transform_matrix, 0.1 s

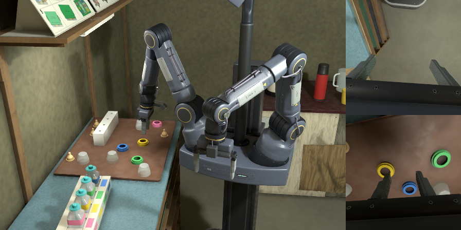R -42 -476 121, 2 -9 -100, 99 16 1, 50. L 445 15 279, 0 0 -100, 0 100 0, 110. Base. Camera 1516 303 988, -84 -34 -41, -37 93 -1
right matrix: -0.159 0.987 0.024 -0.042 0.983 0.161 -0.090 -0.476 -0.093 0.009 -0.996 0.121; gripper: 0.050
left matrix: -1.000 0.000 -0.002 0.445 0.000 1.000 0.001 0.015 0.002 0.001 -1.000 0.279; gripper: 0.110
base: 0.000 0.000 0.000

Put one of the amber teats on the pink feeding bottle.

right matrix: -0.168 0.986 0.007 -0.097 0.984 0.168 -0.056 -0.468 -0.056 -0.002 -0.998 0.114
left matrix: -1.000 0.000 -0.001 0.445 0.000 1.000 0.001 0.015 0.001 0.001 -1.000 0.279
